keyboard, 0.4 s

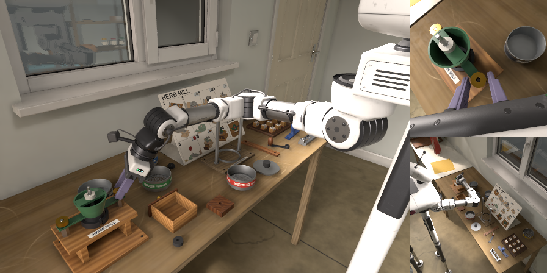R -225 461 587, -52 84 -16, -29 0 96, 34. Base. Camera 590, 1 45 90, 100 -2 0

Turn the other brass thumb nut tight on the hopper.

> a1 f2 s1 i5 l15
